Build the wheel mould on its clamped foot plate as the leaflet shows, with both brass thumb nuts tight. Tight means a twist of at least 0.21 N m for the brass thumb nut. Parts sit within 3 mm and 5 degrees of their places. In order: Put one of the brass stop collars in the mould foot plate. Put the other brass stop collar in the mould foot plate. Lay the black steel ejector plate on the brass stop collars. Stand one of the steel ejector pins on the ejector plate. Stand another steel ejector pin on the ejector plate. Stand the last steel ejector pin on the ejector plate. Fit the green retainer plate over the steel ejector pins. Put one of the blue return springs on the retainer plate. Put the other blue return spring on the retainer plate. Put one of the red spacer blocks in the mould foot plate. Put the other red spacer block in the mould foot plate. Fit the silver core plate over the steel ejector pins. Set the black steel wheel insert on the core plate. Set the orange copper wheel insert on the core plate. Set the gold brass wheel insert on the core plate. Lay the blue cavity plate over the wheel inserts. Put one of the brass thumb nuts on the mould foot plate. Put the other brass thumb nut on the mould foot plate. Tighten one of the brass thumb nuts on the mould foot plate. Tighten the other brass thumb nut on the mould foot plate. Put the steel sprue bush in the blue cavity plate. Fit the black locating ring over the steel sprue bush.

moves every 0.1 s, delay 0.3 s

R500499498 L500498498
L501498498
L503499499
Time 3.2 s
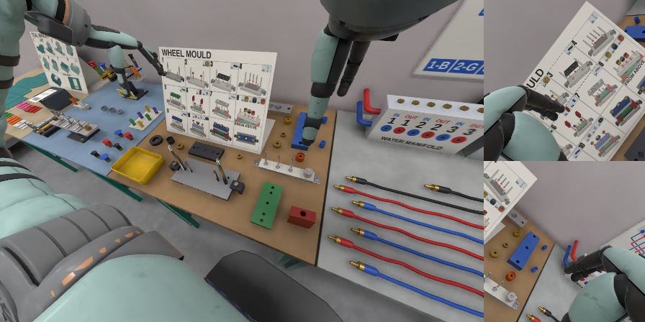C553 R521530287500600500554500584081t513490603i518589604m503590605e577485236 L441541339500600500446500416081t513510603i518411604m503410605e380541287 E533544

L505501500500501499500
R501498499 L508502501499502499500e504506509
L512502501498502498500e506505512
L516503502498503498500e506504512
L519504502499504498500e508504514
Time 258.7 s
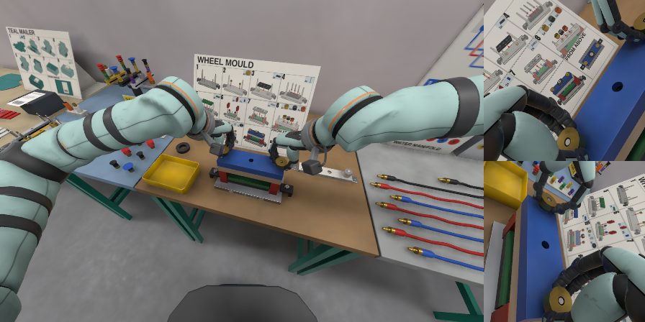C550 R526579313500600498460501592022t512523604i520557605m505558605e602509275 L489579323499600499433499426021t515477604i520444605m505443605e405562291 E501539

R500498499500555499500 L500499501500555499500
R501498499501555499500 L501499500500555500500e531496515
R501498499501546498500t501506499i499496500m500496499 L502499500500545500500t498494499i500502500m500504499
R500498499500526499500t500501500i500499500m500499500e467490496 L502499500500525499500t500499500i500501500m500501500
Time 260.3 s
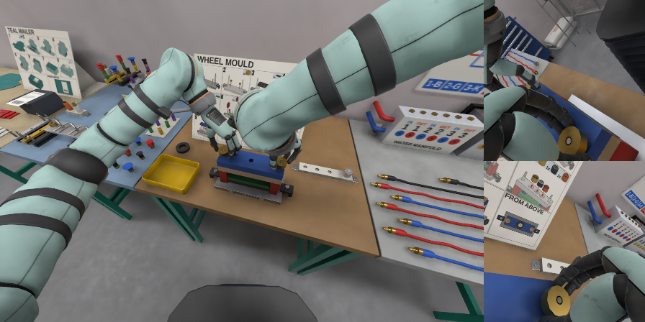C550 R526579313499600499581501559033t513517604i521562606m506563606e563491278 L488579323501600500413500549032t514483604i520439605m506438606e418564296 E501539

R501498499501446501500 L501498498500446500500
R501499499500446501500 L501498499501446499500e482493492
R501499499500446501500 L501498499501447499500t499500500
R502499499500446501500 L501498499500447499500
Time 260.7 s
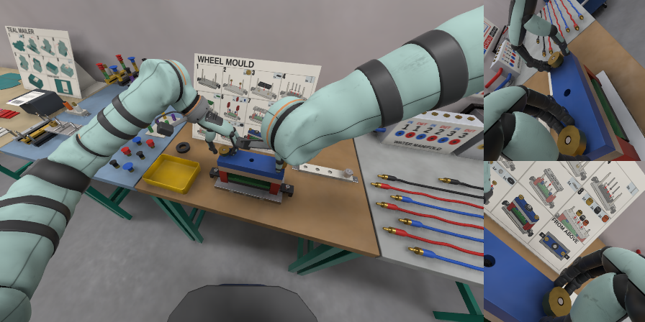C550 R526579313500600499531501595034t513516604i520562606m506563606e578495279 L489579323499600500401499489034t513484604i520438605m506437606e410566292 E501539

R502499499500446501500 L500498499500446499500e509472510
R501499500500447501500 L500498499500448499500
R500498501500449502500t500501500i500498500m500498500e517526498 L501498498500450500500t500499500i500501500m500502500
R499498501500449502500t500505500i500494500m500494500 L500498499500449500500t500495500i500505500m500506500
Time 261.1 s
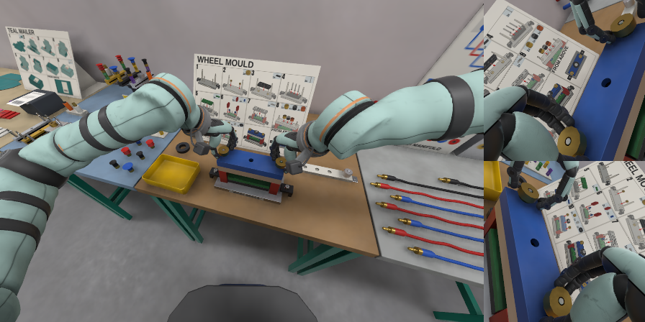C550 R526579313502600499443502582034t513516604i520562606m506563606e607512273 L488579324500600500449500414034t513484604i520438605m506437606e406556292 E501539

R499498500500448502500 L500498499500448500500
R499498499500461502500t500505500 L500497499500461500500i500505500
R499498498500481502500t500501500i500498499m500498499 L500497499500481501500t500499500i499500500m500501499
R499498498500510500500t500505499i500496499m500497498 L499498498499510501500t501494499i499501500m500503499
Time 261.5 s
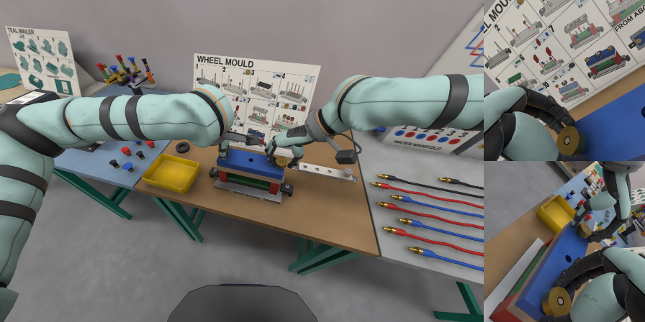C550 R526579313502600500404502528028t513519604i520559606m506560606e611520273 L488579323501600500515500401029t513482604i520440605m506441606e415541296 E501539

R499499498499538499500t500510497i499494498m500495497 L499498497499537500500t501489498i499503499m500506498e471549498
R498498498499550499500t501510497i499493498m500494497 L498498498500549500500t501488497i500505499m500507498
R499498498500551500500t501510497m499493498 L498499499501551500500t500489497i500507498m499510497
R500498499500552500500 L499499499501552500500
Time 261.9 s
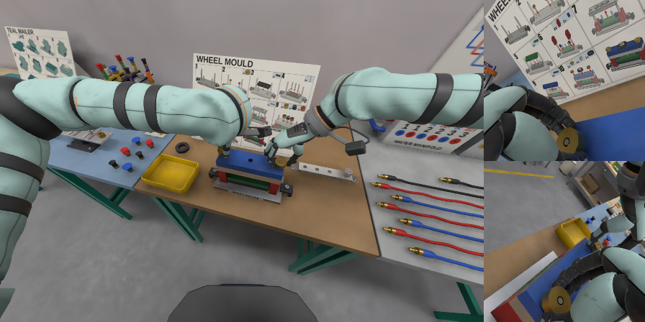C550 R526579313501600500404501528023t513522604i520558605m506558605e611522273 L489579323500600499514499401023t514478604i519443605m506441606e417538297 E501539

R500498499501554501500t502511497i499493498m499492498 L499499500500553500500t498489497
R499498499501555500500t502510498 L499499500500554500500m500509497
R499498499501555500500t501510498 L499499500500555499500i499505499e500528494
R500498499501555499500 L499499500500555499500
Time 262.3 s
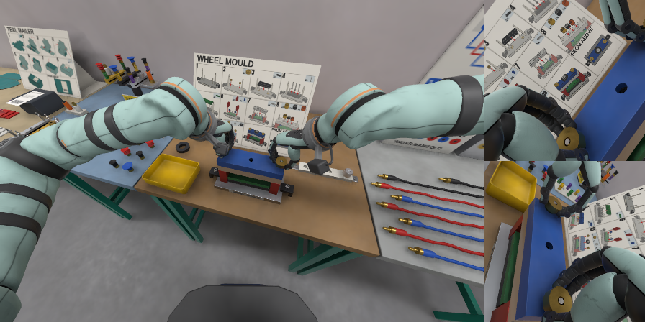C550 R526579313501600498443502582022t513523604i520557605m505558605e608514272 L489579323499600500448499415021t515477604i520444605m505443605e407555293 E501539

R500498499501556499500 L499499500500555499500e519512506
R500498499501556499500 L500499500499555500500t497488496m500508497
R501498499500555499500 L501499500499555500500
R501498498500544499500t500506499i499496500m500497499 L501498500500543499500t498494499i500503500m500504499
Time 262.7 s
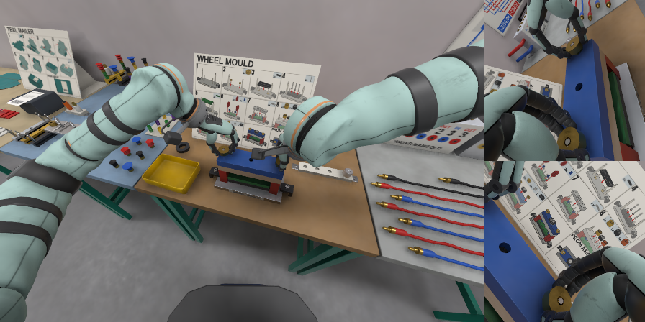C550 R526579313499600499533501594022t514523604i520557605m505557605e583499280 L488579323500600500400500492021t515478604i520444605m505443605e409567291 E501539

R501498498501524499500t499500500i500501500m500501500e471491495 L502498500500523499500t501500500i500499500m500501500
Rt500499500 Lt500501500m500499500
R501498498t500498500i500502500m500501500 Lt499502500i500498500m500498500
R501498499500487500500t500498500i500502500m500502500 L501499499500487501500t499502500i500498500m500498500
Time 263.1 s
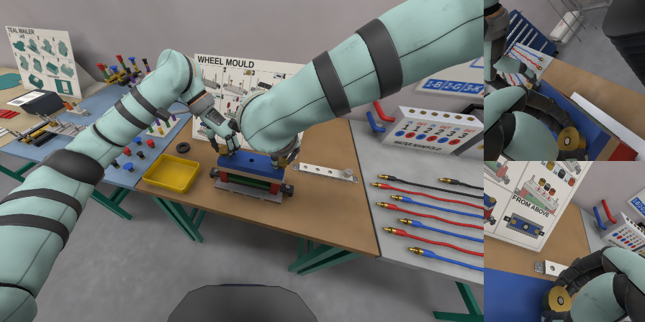C550 R526579313500600499580501560023t514522604i520557605m505558605e565492279 L488579323501600500413501549022t515478604i520444605m505443606e417564295 E501539

R501498499500465500500t500497500i500502500m500503500 L501499499500465501500t499502500i500497500m500497500e482512490
R501499498500450500500i500502500 L501499499500450500500t499503500i500497500m500497500
R501499498500446501500t500497500 L501498499501446499500m500497500
R501499499500446501500t499498500m500501500 L501498498501446499500t498502500i500498500e479497490
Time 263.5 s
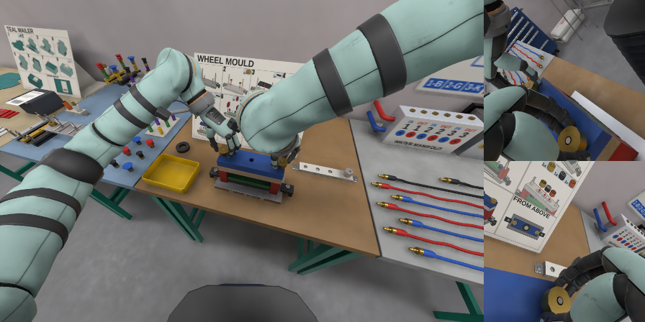C550 R526579313500600499565501576028t514519604i520560605m505560605e569492278 L489579323500600500404500528027t516481604i520441605m505440606e414565294 E501539

R501499500501446501500i500501500 L501498498500447499500
R501499500501446501500 L501498499500447499500t498501500e496481501
R502498499500445501500t500499500 L501498499500446500500i500499500
R501498499499446501500t500499500 L500498499500447499500
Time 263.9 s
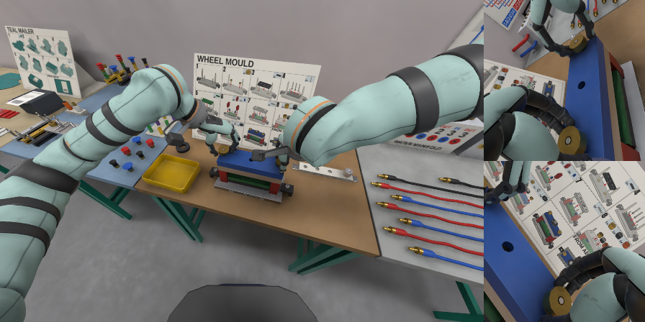C550 R526579313501600499489501599032t513517604i520561605m505562605e596505277 L488579323500600500414500448033t514483604i520438605m505438606e404563290 E501539

R500499500500449502500 L500498499500449499500
R500498501500450502500t500505500i500496500m500495500e515533503 L500498499500450500500t499496500i500504500m500506499
R500498501500448502500i500495500 L500498499500448500500
R500498500500454502500i500495500m500495500 L500498499500454500500t500495500i500505500
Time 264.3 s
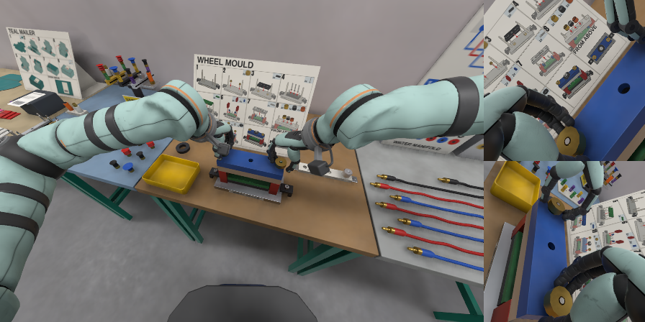C550 R526580313502600499426503568033t513516604i520562605m505562605e608514273 L488580324500600500469500405034t513484604i520438605m505437606e407554293 E501539

R499498499500473502500t500501500i499500500m500499500 L500497499500473501500t500499500i500501500m500501500
R498498498500498501500t500504499i499498499m500498499 L499497498500498501500t501496499i500501499m500502499
R498498498500527499500t500509498i499496499m500496498 L499498497499527500500t501491498i499503499m500504498e478536499
R498499498499547499500t500508498 L499498497499546500500t501490498i499504499m500505498
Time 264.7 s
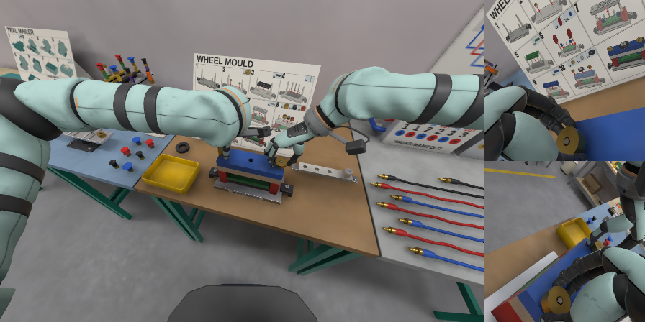C550 R526579313501600500400501505025t513521604i520558605m505558606e611526275 L488579323500600501536500407026t512481604i520442605m505442605e421532297 E501539

R499498498500551500500 L498498499500551500500t500490498m500507498
R499498498500550500500t501509498i500496499m500496499 L498499500501551500500i500505499
R499498499500552500500t502510498m500495499 L499499500501552500500t499490497i500506499m500509497e477547485
R500498499501555500500m500494498 L499499500500554500500t498489497m500508498
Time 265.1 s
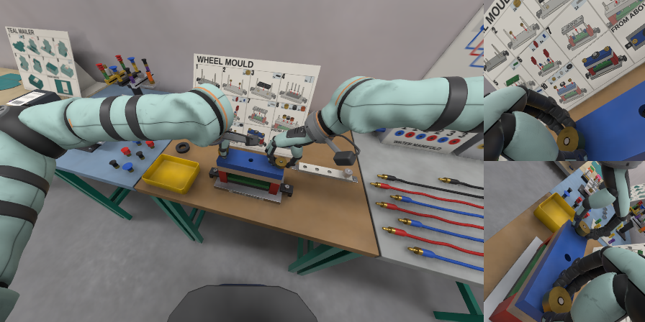C550 R526579313501600499412502548023t512522604i520557605m505558605e612521273 L489579323500600499493499400023t514477604i520443605m505441605e415542296 E501539

R500498500501556500500t502511498i499493499m500491498 L499499500500555499500
R499498500501555500500t502510497e446467516 L499499500500555499500e506523497
R500498499501555499500t501511497 L499499500500555499500
R500499499500555498500 L500499500500555499500
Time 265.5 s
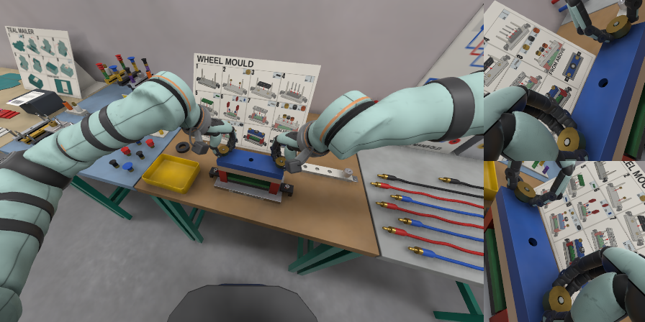C550 R526579313500600498474502597022t513523604i521558605m505559605e604511275 L489579323499600500423499436022t514478604i520445605m506443605e405561291 E501539

R500498499500555498500 L500499501500555500500e529498515
R501498499500550499500t501507498i499496499m500495498e441480496 L501498500500550500500t498492498i499503499m500505498
R501498499500532499500t500502500i500499500m500499500 L502499500500532500500t499498500i500501500m500502500
R501498498501513499500t500499500i500501500m500501500e480493496 L502499500500513500500t500501500i500499500m500499500
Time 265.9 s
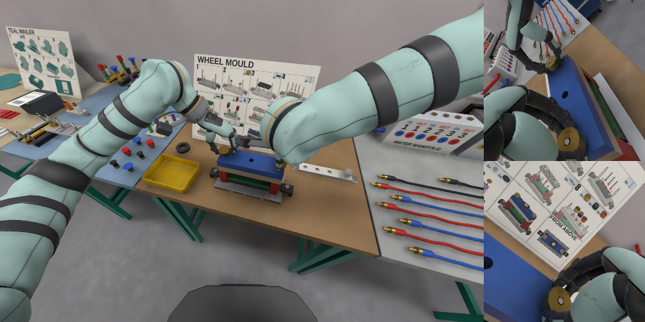C550 R526579313499600499554501584022t513523604i520557605m506558606e579497280 L488579323500600500401500514022t514478604i520444605m506443605e410566292 E501539

Ri500502500m500502500 Lt500502500i500499500m500499500
R500499498500499500500t500499500i500502500m500502500 L501499499500499500500t499502500i500498500m500498500
Rt500498500i500503500m500502500 Lt499502500i500498500m500497500
Rt500496500i500504500m500504500 Lt499503500i500497500m500497500
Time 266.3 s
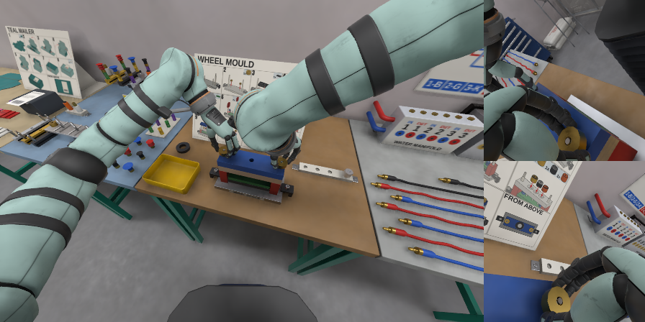C550 R526579313500600500582500557025t513521604i521558606m506559606e562490278 L488579323500600500414500551025t515480604i521443605m506442606e419564296 E501539

Rm500503500
Lm500498500
R501498499500494500500t500498500i499500500 L501498499500495500500t499501500i500498500
R501499499500474500500 L501499499500475500500
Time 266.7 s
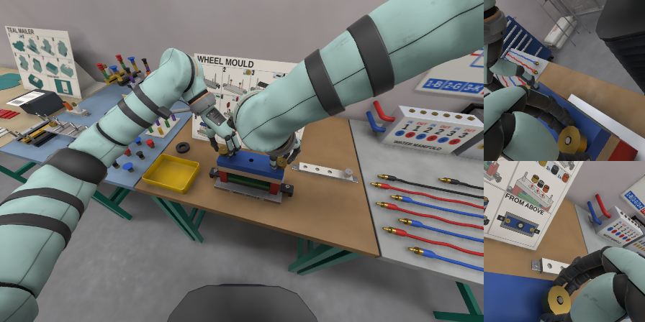C550 R526579313500600500582500558031t513519604i521562606m506562606e562490277 L488579323500600500414500550030t515482604i521441605m506439606e418564296 E501539

R501499499500455500500 L500499499500455500500t499501500
R501498498500448501500 L500498499500447500500t499501500i499499500e474507486
R501498498500446501500 L501497498500446499500
R501499499500446501500 L502497498501446499500e483492493
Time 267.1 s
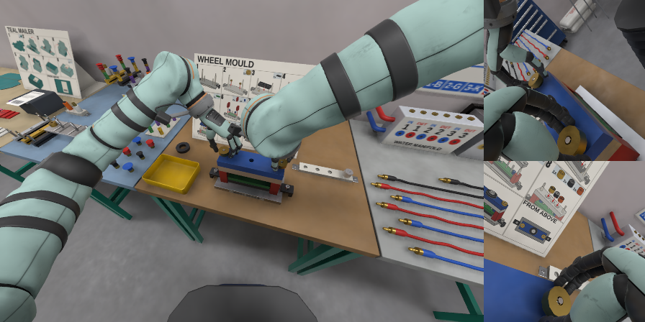C550 R526579313500600499563500577034t513517604i520563606m506563606e567491278 L489580323500600500404500526033t514483604i521439605m506437606e416565294 E501539

R501499500500446501500 L501499499500447499500
R502499500500445501500 L500499499500447499500
R501499499500446501500 L500498499500446500500
R501499499500448501500 L501497499500448499500
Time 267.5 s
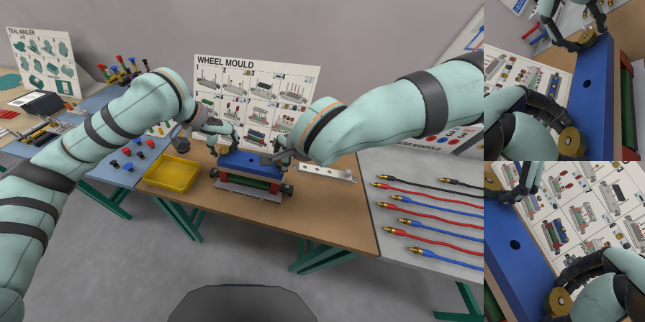C550 R525579313501600498487502599034t513516604i520562606m506563606e593503278 L488580324499600500415499447034t513484604i520438605m506437606e405564290 E501539

R500498500501449502500t500502500i500497500m500497499e517531500 L501497499500450499500t499498500i500501500m500503499
R499498501500449502500t500505500i500494500m500494500 L500498499500449500500t499495500i500504500m500506499
R500499501499450502500m500494500 L500498499500449501500
R499498499500464502500t499504500m500495500 L499497499500465501500t500496500i500504500
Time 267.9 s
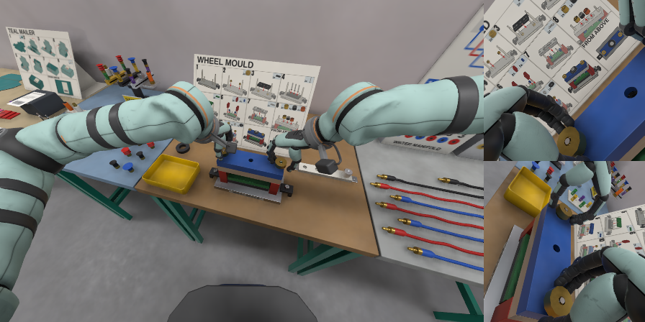C550 R526579313502600500414502551033t513517604i520562606m506563606e611518273 L489580324501600500489500401034t513484604i520438605m506438605e411546295 E501539

R499498498t500501500i500498499m500499499 Lt501500500i500499500m499500500
R499498498500517500500t500506499i500496499m500498499 L500498497499516500500t501494499i500501500m499502500e489525501
R499499498499542499500t500510497i499494498m499496497 L500498497500541500500t501490498i500503500m499504499
R499498498499550500500t501511497i499493498m499494498 L498499498500550500500t501488497i500505499m500506498
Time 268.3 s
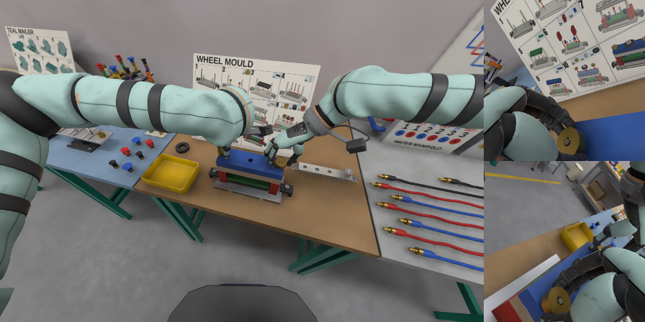C550 R526579313500600500400500502025t513521604i520558606m506558606e610526276 L488579323500600500538500408026t512481604i520442605m506442605e422530297 E501539

R499498499500551500500 L498499500500551500500m500507497
R499498499501552500500t502511497i499492498m500492498 L499499500500552500500t499489497i499506498m500509497
R500498499501554500500 L499499500501554500500i499505499e482542485
R500498499501555500500 L499499500501554499500
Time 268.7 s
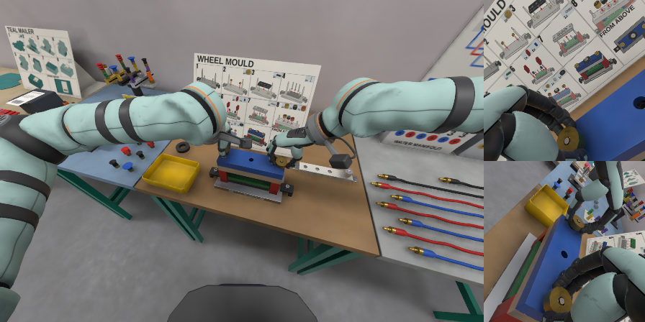C550 R526579313501600499424502565022t513523604i520557605m505558605e610517272 L489579323500600499472499404022t514477604i520443605m505442605e410551294 E501539

R500498499501556500500 L499499500500555499500t498488497
R500498499501555500500 L500499501500555500500e512518502
R500498499501555499500 L500499501500555499500
R501498499500556499500 L500499500500555499500
